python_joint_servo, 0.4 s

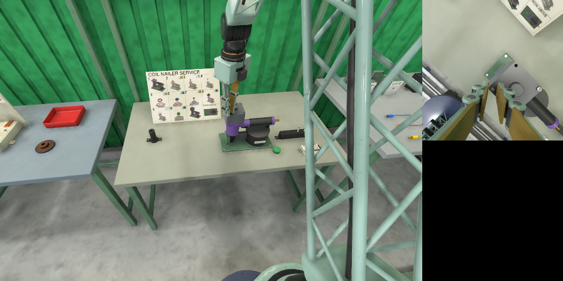R joints -2 32 109 0 39 146, 745 28 264, 0 0 -100, 59 -80 0, 18. Torso joints 146. Camera 59 200 815, 67 -9 -73, -13 -99 0
arm.servo_j([-0.041, 0.565, 1.896, -0.005, 0.685, 2.552])
arm.gripper.move(0.018)
torso.move(0.146)

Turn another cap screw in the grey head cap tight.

arm.servo_j([-0.038, 0.565, 1.898, 0.001, 0.681, 1.913])
